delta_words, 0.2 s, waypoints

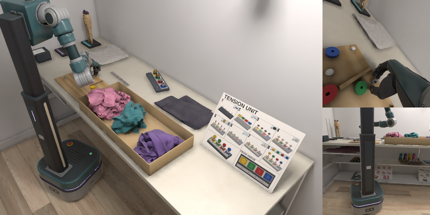R -494 1004 1729, 0 100 0, 38 1 93, 25, tips 15 27 125, 24 67 125, 7 68 125, -10 40 66, -22 39 59. Base. Camera 1827, 0 60 80, 100 0 0

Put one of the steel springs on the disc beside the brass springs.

R down 1 tipaway 0 close 8t500506500i500496500m500495500r500501499l500500499 B500500500
